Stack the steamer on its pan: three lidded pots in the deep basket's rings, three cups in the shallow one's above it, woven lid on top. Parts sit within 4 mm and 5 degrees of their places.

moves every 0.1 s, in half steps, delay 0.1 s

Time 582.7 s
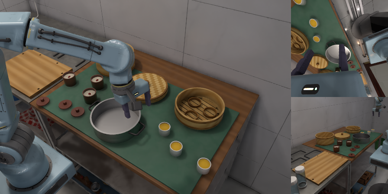C542 R484642385510599486423499437072e402566380

hold
R502500501
R504500505500498500500
R511500513498494499500
R517500522497490498500
R525500532494488499500
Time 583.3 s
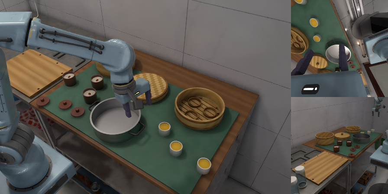C542 R485642386510598486424499435072e403566380

R531500542494484499500
R535502554493480496500
R540502566494478494500
R544502578491474495500
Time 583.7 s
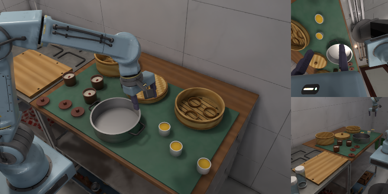C542 R491642395514598483432497427072e410567382

R545506588491472495500
R543506603492470490500
R541508615492468490500
R536510631493466489500
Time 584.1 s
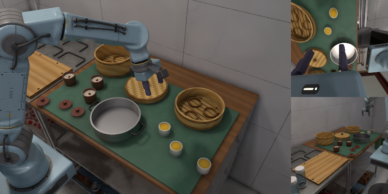C542 R501643414522596481448495415072e420571388

R530512641494464490500
R521512652496464488500
R510516662497464486500e541540571
R498520671497464486500e537544575
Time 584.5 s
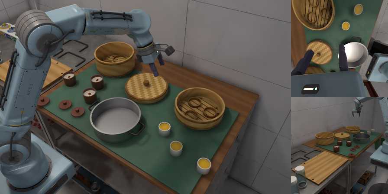C542 R508645444534592483472493404072e431578401

R486520671499464486500e529548580
R474522673501464487500e518550583
R459524674503466488500e510554588
R446528673504468486500e502556590
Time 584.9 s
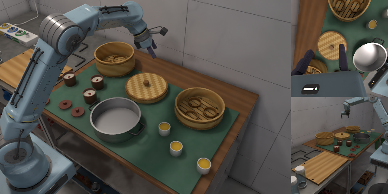C542 R505649482546588493498494400072e437588419

R436530662504470486500e492558588
R427530654504470489500e484558586
R419532647506472490500e476560583
R413534637506476490500e471562580
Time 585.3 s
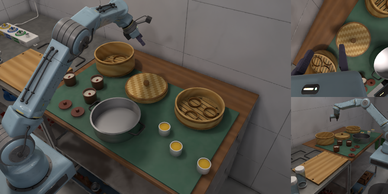C542 R492656518554584507520495402072e436601439

R409536625506478490500e465560574
R411534610508480491500e461554565
R409534597507480492500e458552559
R414532586506482494500e459552553
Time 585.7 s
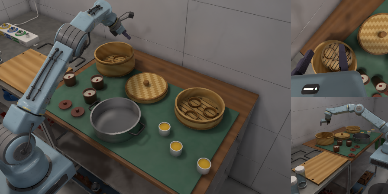C542 R473663545558579520536498407072e428614455

R419532573506486494500e459546545
R426530561505488496500e460542539
R432526552503490495500e463542534
R445522542503492495500
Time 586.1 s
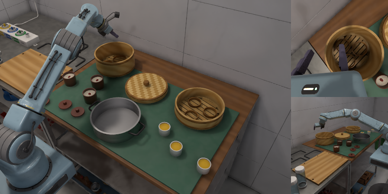C542 R455670562558576529546499411072e419625466

R454520531504494498500
R463516522503494499500
R474510517501496498500
R485506510
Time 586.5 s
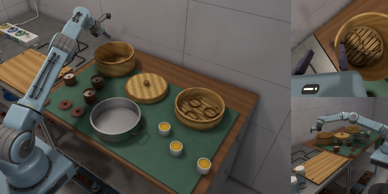C542 R445674569558574534550500414072e413631470

hold
hold
R500500500
hold
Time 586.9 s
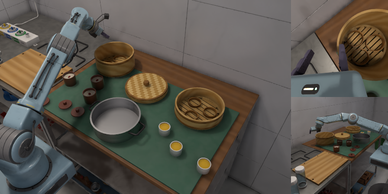C542 R443675570558574534551500414072e411632471

R500500500500500500460
R500500500500500500460
R500500500500500500460
R500500500500500500460
hold
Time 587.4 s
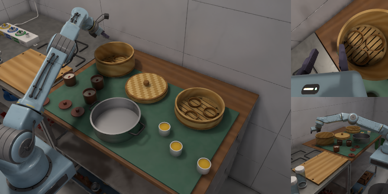C542 R443675570558574534551500414052e411632471

hold
hold
hold
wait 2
R500514500
